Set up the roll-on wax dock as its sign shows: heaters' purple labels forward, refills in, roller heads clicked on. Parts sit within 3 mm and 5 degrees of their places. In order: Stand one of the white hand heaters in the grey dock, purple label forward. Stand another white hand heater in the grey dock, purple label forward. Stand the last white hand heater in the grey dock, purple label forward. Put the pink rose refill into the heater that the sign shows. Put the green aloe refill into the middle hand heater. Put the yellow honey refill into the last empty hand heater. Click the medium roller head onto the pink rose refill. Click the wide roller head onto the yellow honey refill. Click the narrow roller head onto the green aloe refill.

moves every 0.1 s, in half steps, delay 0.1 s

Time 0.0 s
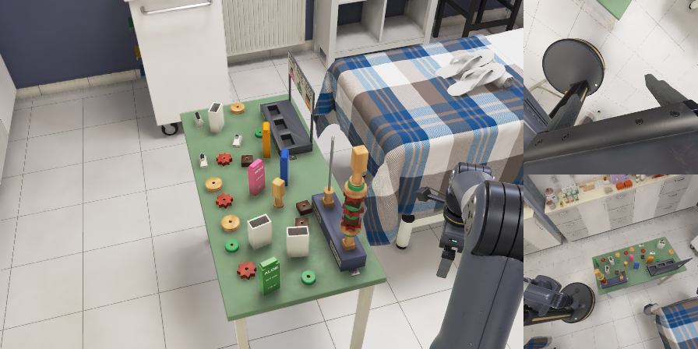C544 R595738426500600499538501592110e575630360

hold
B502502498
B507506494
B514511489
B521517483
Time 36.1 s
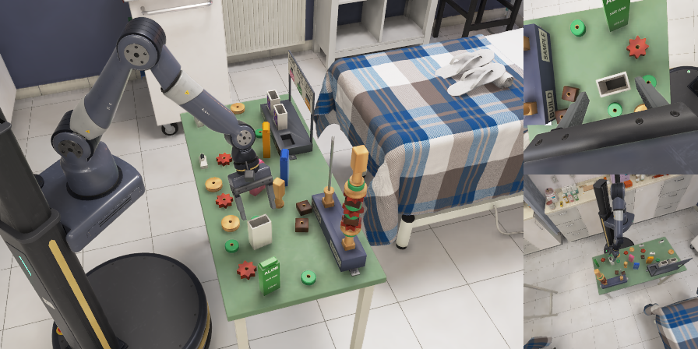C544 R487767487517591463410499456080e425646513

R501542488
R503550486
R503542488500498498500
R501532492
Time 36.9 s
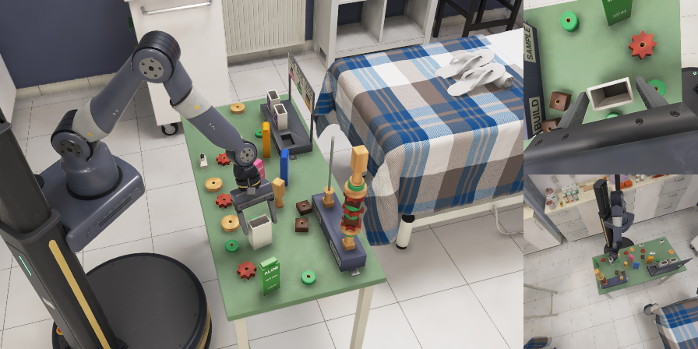C544 R488779484518591464410500456080e433653510

R498498500500502500476
hold
R500498500500500500500
hold
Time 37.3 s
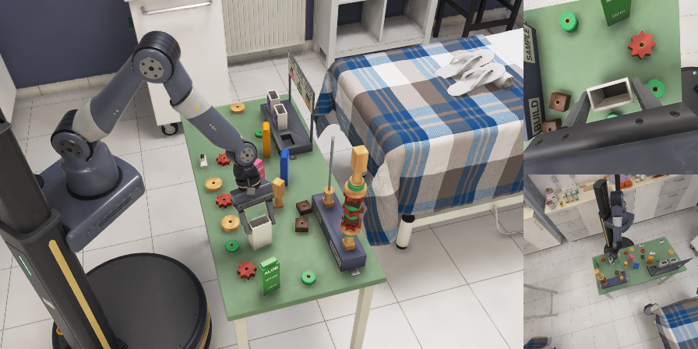C544 R488779484518591463410500456065e433653510

hold
hold
R498474502
R498446502500498500500
R501418508500488500500
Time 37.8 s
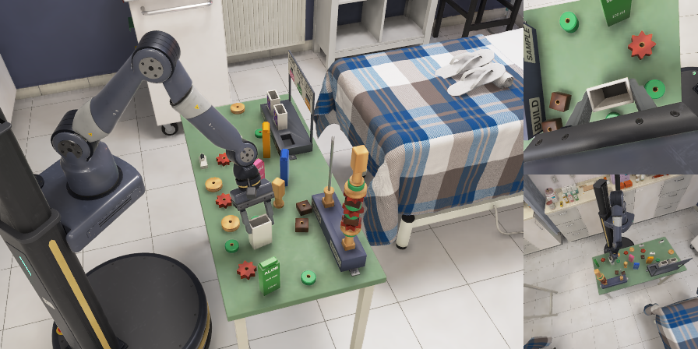C544 R488777484518591463410500456060e432652510

R505402518500480500500
R509400541500474500500
R513410561500472500500
R520430580500470500500
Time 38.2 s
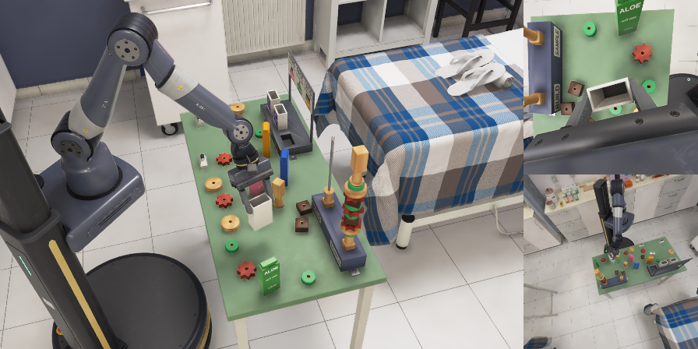C544 R489758489523591466417500444060e419641513

R522446594500468500500
R524466602500466500500
R527476609500466500500
R527486609500466500500
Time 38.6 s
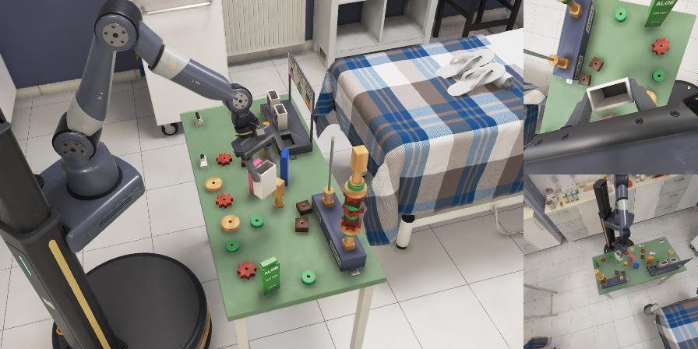C544 R494746509530591473433500426060e413637520

R525492610500464500500
R525494610502464500500
R525494610502464500500
R525494608500464500500
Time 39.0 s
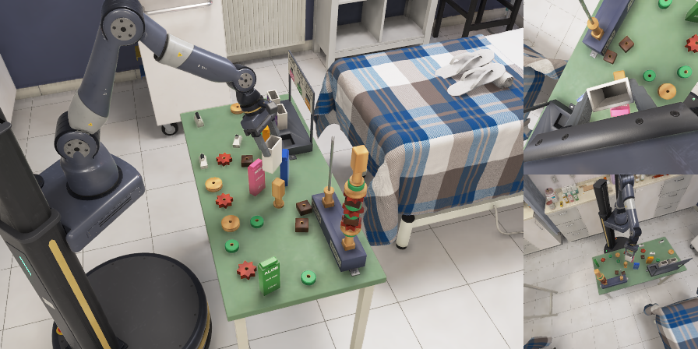C544 R500744533536592481454500411060e414638528

R525494610500464498500
R523496608502466498500
R523498610502464500500
R523508610500466500500
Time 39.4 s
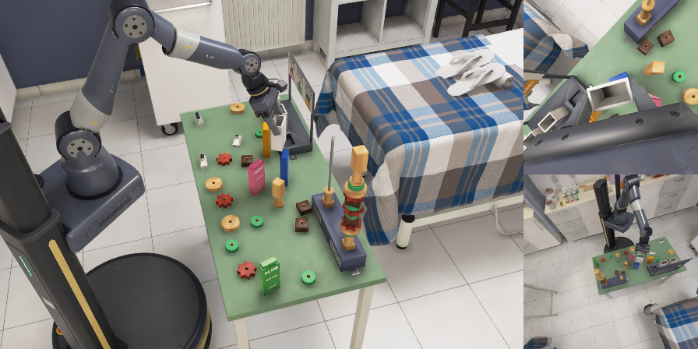C544 R505743557539591491479500402060e417642536

R523518608500468500500
R522534600500468500500
R521550592502468500500
R516568572502472498500
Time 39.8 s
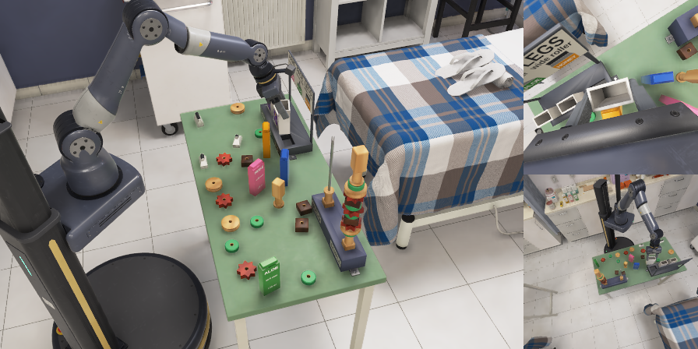C544 R510748580540592501504499400060e423649546

R510576549500476498500
R504568526500482500500
R499548508500488500500
R498524500
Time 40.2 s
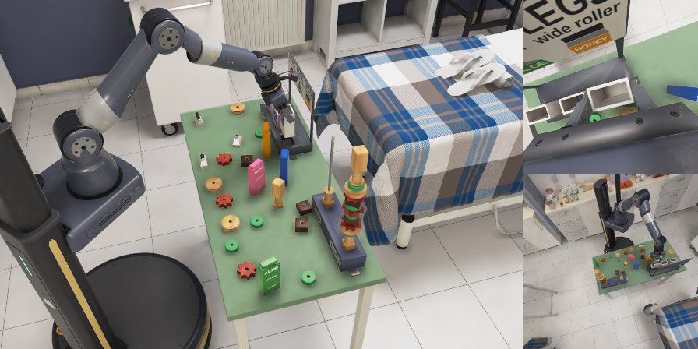C544 R513763592539592509522500403060e430660553

hold
hold
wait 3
R498496496
hold
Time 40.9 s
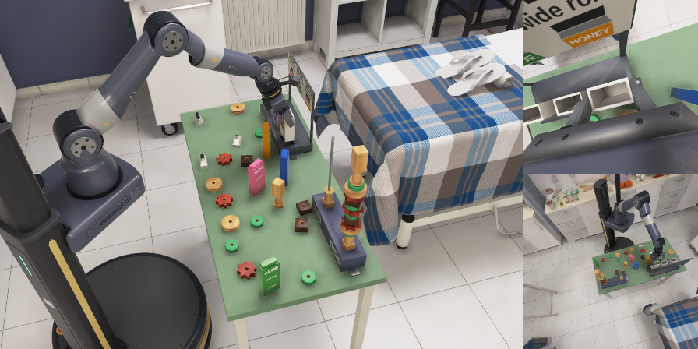C544 R512767592539592510525500403060e431662553

hold
R498498498500498500500
hold
hold
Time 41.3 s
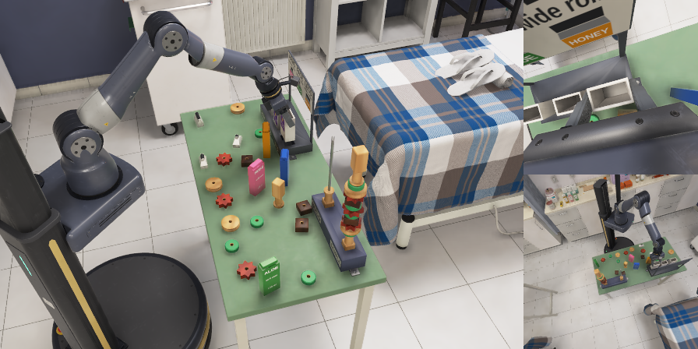C544 R513767592539592510525500403060e431661553

R498508500
R498518500502500498500
R498518500
R498512498
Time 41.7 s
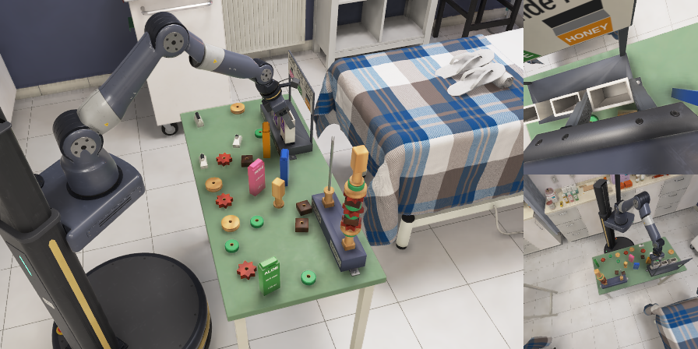C544 R512769592539592510526500403060e431663553

R498510498
R498512500
R498518500
R498522500
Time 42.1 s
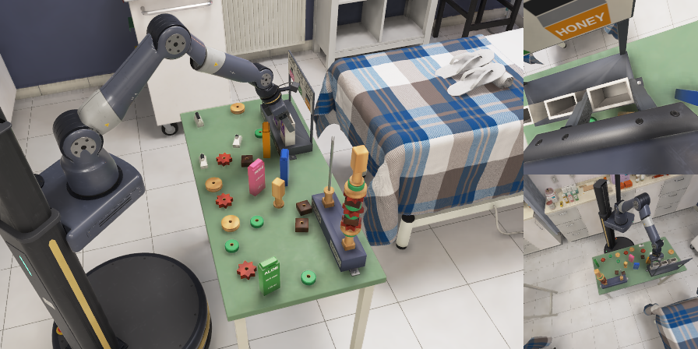C544 R512772592539591511526500403060e432664554

R498520498
R500516498
hold
hold
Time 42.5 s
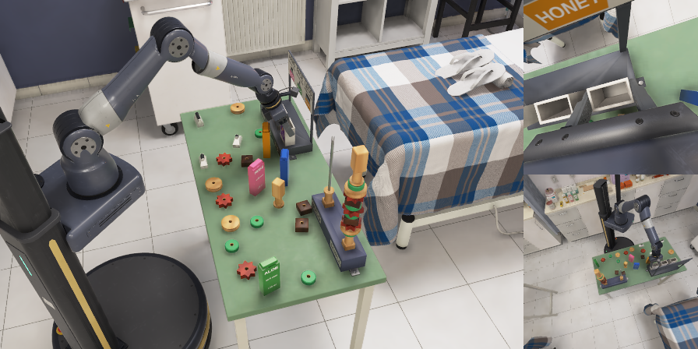C544 R512777592539591511526500403060e434667555

R498500500500500500510
R498500500500500500509
hold
hold
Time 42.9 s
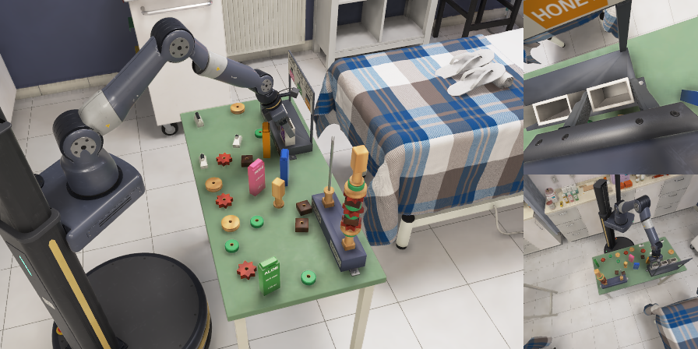C544 R512777592539591511525500403069e434667555

R498494498
R498476498
R496454496500502500500
R489432489500512500500
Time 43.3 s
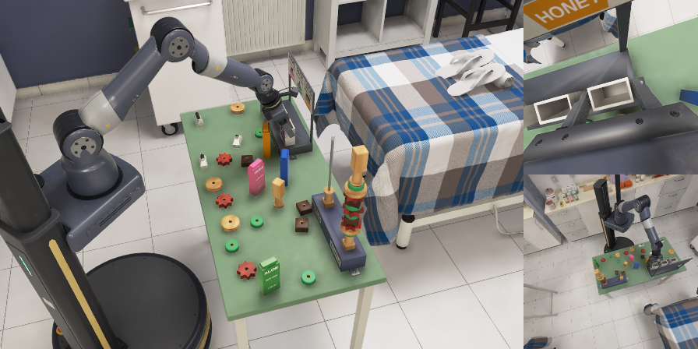C544 R512776592539591511526500403069e434666554

R477420482500524500500
R461434467500532498500
R446456453500534498503
R438478447500536498500
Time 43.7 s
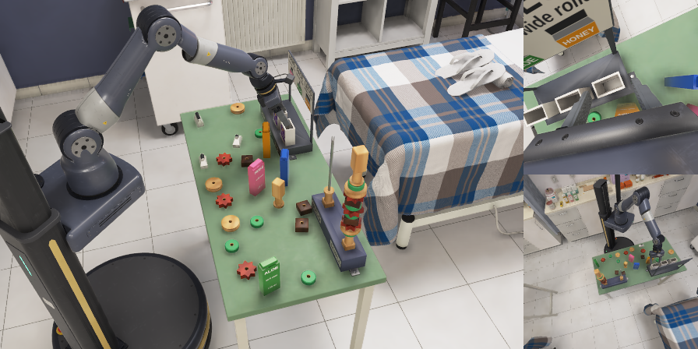C544 R509762590541591506514500401069e426655552

R440492445500536500500
R445498439500536500500
R453498434498534500500
R460500430498534500500
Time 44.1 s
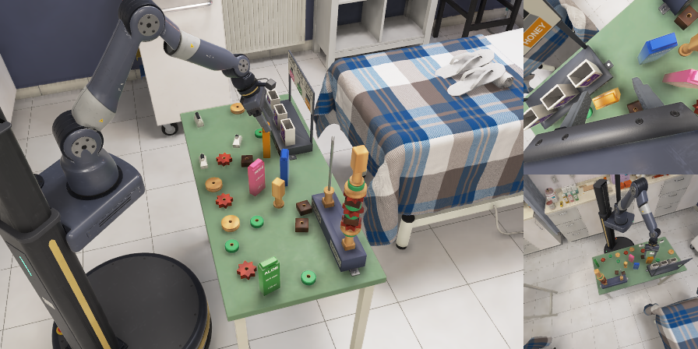C544 R495758576542591494484501401072e418647548

R462500425500536500500
R466500419500536498500
R471498417498536498500
R475500416498534500500
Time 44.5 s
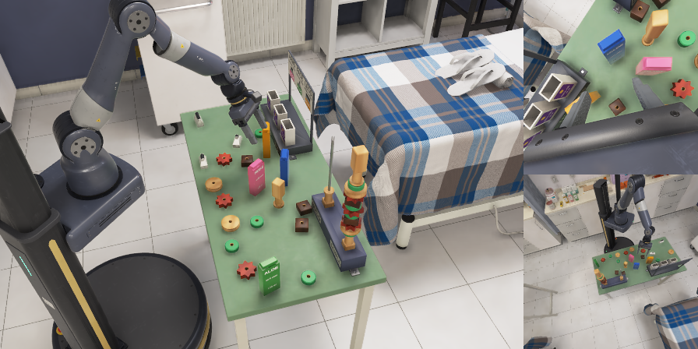C544 R487758560539590483459500409072e414642543

R478500420500530500500
R483500434500524500500
R488498453498516500500
R494498475498508500500
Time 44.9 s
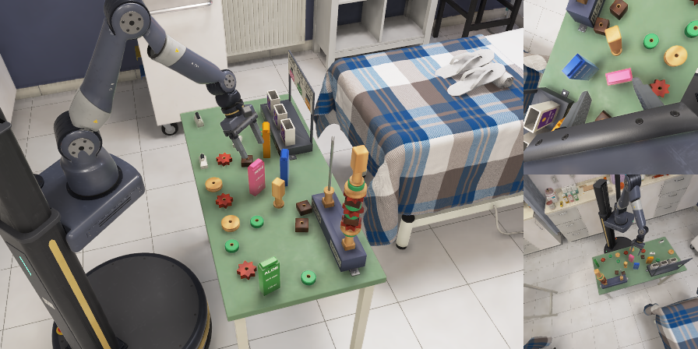C544 R483758544535590474439500420072e413640537

hold
hold
R498500500
R500504498
R507524493
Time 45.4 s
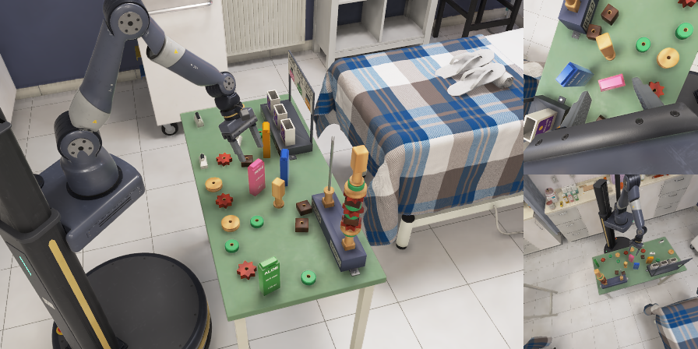C544 R482758541534590472437500423072e413639536

R515546487
R515552487
R513548489
R507536493500500500500
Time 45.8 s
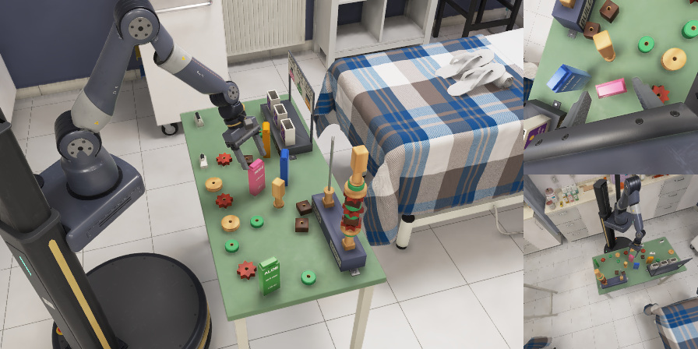C544 R484766538533590472437499423072e419644537

R502524496
R500512500
hold
hold
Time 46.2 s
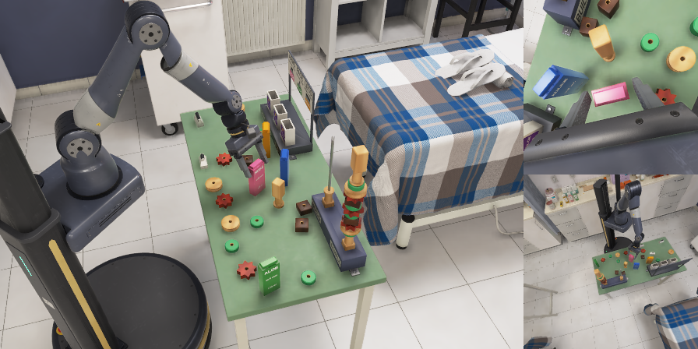C544 R486773538533590472437499423072e424648538

R498498498500500500476
hold
hold
hold
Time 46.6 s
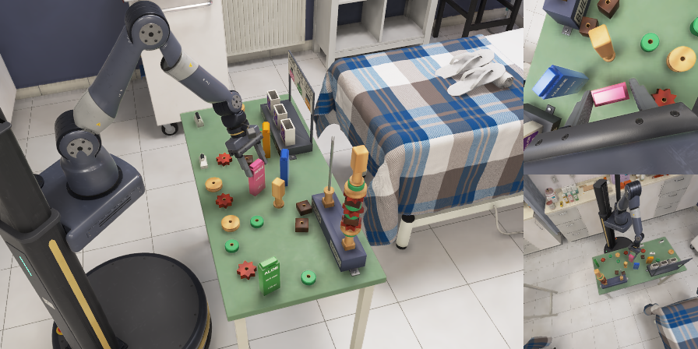C544 R486772537533590472437499423057e424648538

hold
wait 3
R498476500
R498452502500498500500
R495428516500492500500
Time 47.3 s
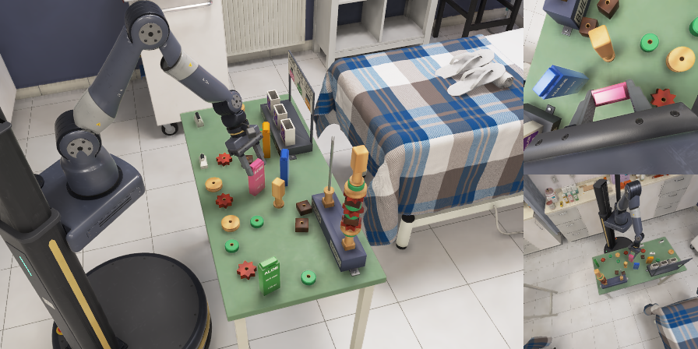C544 R486771537533590472437499423051e423647538

R489418533500486500500
R481426559500480500500
R476444578500478500500
R472458592500476500500
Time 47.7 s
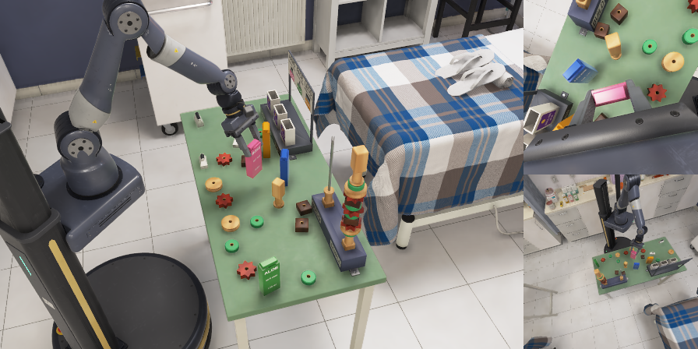C544 R483755545536590475444499417051e411639537

R470470596500476500500
R472478600502474500500
R476482600502474500500
R484482603502472500500
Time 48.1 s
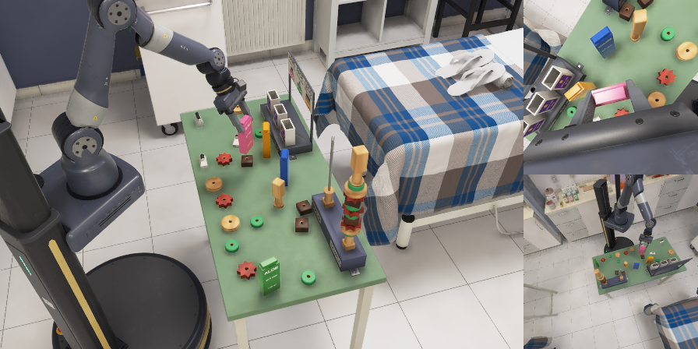C544 R477748565540590482461499408051e404636542

R492482604500472500500
R504482603500474500500
R514482603500472500500
R526482600502472500500
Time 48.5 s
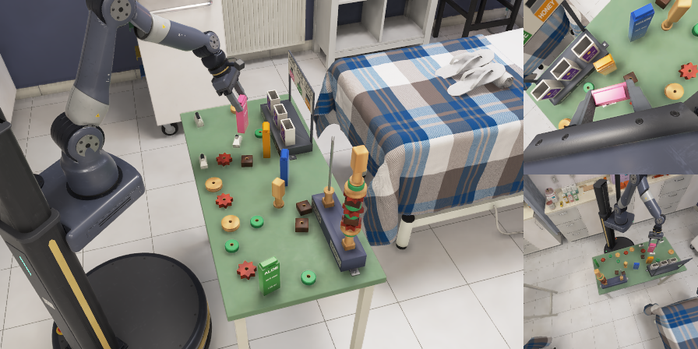C544 R475745588542590490480499402051e402638549

R538482595502472500500
R547482590502474498500
R553482585500474498500
R557484583500476500500
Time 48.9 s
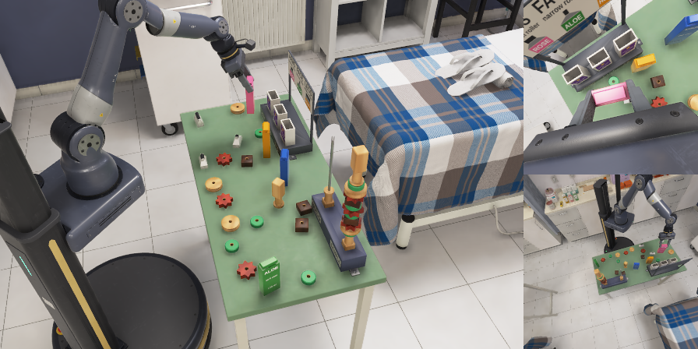C544 R481742607543590499498499400051e407644558

R559488583502476500500
R558494577502478498500
R552500571502482498500
R536512549500486498500
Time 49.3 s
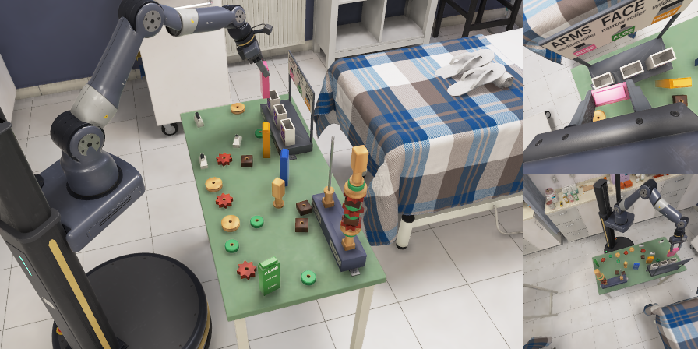C544 R496739628542590508519500402051e415656567

R522518528500490498500
R509512511
R502502502
hold
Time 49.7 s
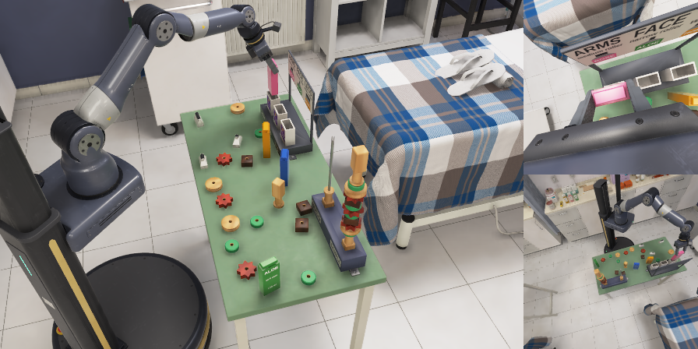C544 R501743636542590511526499403051e420665571

hold
R498508500
R498518502500498500500
R500520502
R500514500
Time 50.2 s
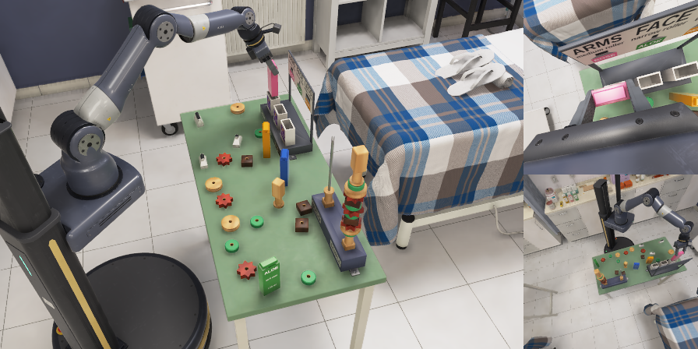C544 R501745636542590511526499403051e420666572

R498514498
R498518498
R500530500
R500544498
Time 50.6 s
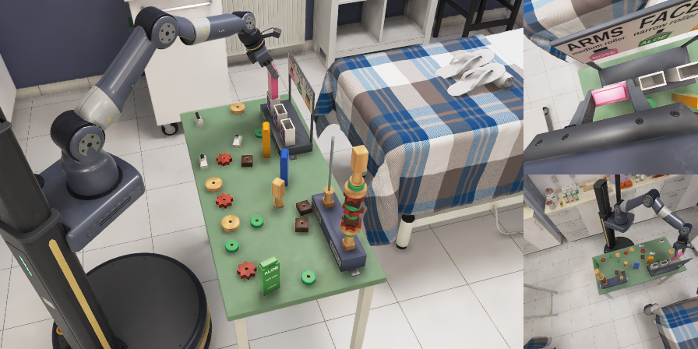C544 R501749636542590511527499404051e421667573

R498552498
R498552498
R498548498
R498542498
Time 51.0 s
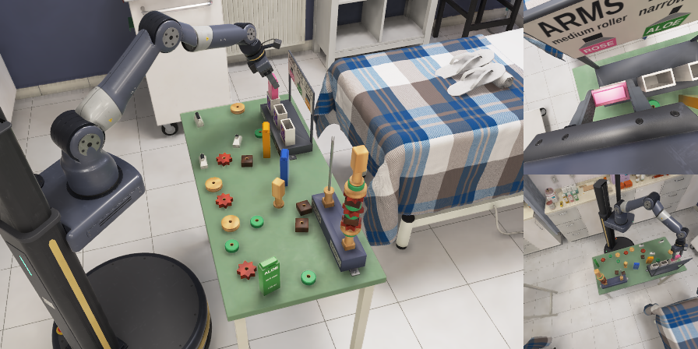C544 R501760636542590511526500404051e423672574

R500528500
R500520500
hold
R498500498
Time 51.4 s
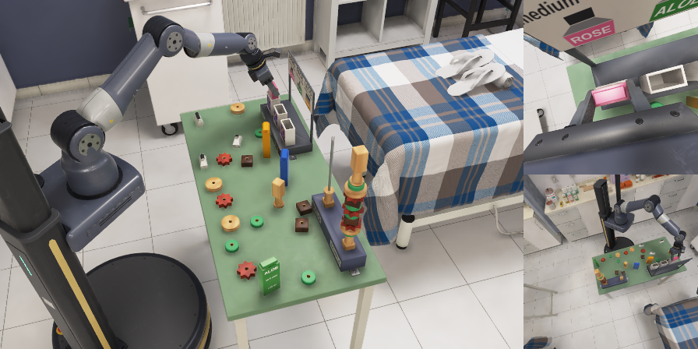C544 R501767636542590511526499404051e424676576

hold
hold
R498500498500500500510
R498500498500500500509
hold
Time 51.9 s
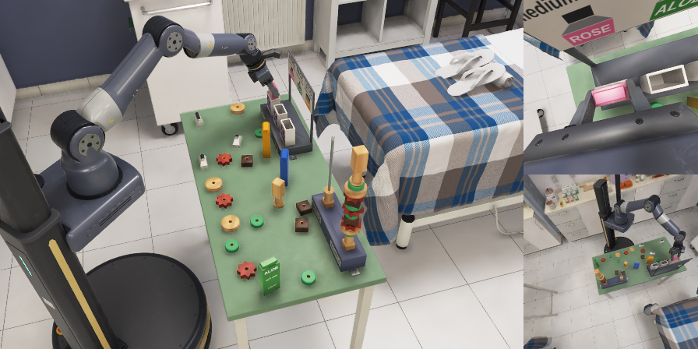C544 R501768636542590511526500404051e424676576

hold
R500484498
R500462498
R498434496500504500500
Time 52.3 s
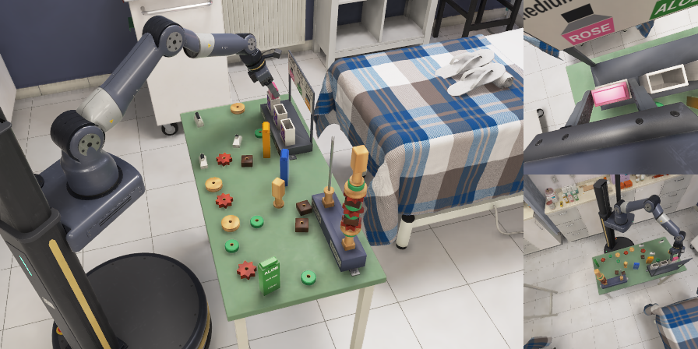C544 R501767636542590511527499404060e424675576

R499412492500510500500
R498398480500514500500
R497398462500516500500
R497408440500518502511
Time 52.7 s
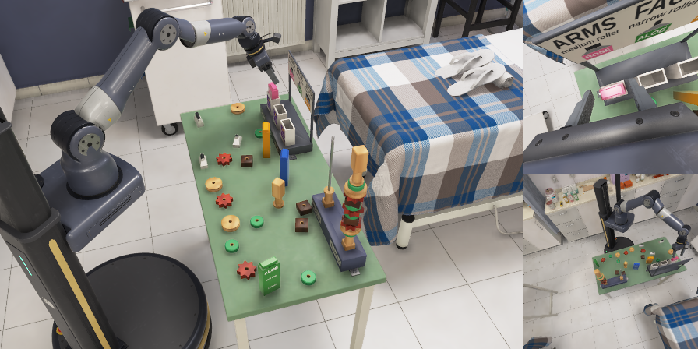C544 R501750635543590508520499402060e421667572

R497428419500518502500
R496450401500518500500
R495472391500520500500
R495490387500520500500
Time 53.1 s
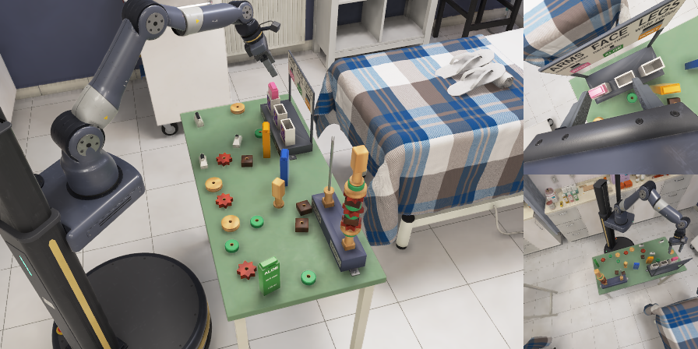C544 R501734618543590503507500400071e416653562

R495504387500520500500
R493510387500522500500
R493512389498522500500
R493514389498522500500
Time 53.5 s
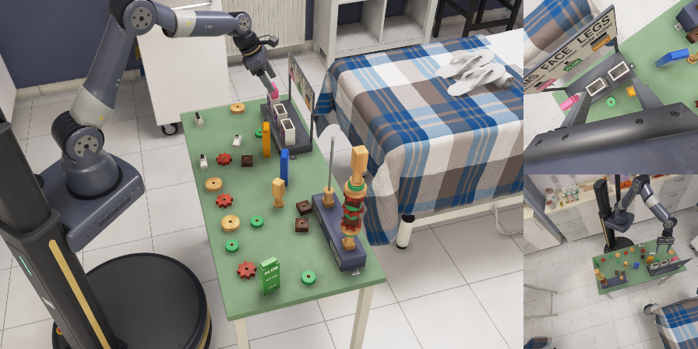C544 R500734594543590497492500400071e413644551

R493514385500522500500
R493512385500522500500
R493512387500522500500
R493514389500522500500
